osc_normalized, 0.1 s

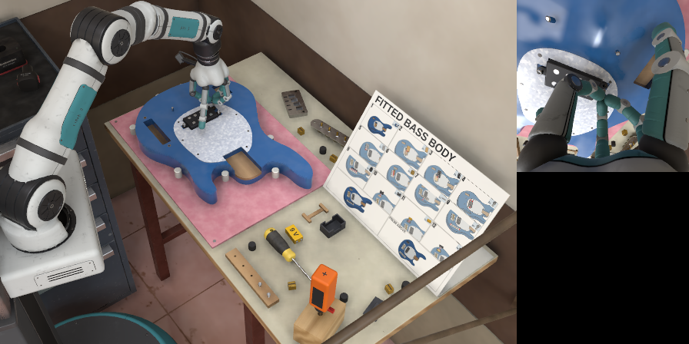R 554 415 75, 0 0 -100, 97 -24 0, 3, tips 0 -9 133, 98 -32 140, 7 8 132, -7 8 133, -104 -34 137. Base. Camera 231 -989 1354, 21 64 -74, 94 -33 -2

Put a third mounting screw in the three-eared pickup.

[-0.002, 0.002, -0.019, 0.000, 0.000, 0.000, 1.00, 0.000, 0.000, 0.000, 0.000, 0.000, 0.000, 0.000, 0.000, 0.000, 0.000, 0.000, 0.000, 0.000, 0.000, 0.000, 0.000, 0.000, 0.000]
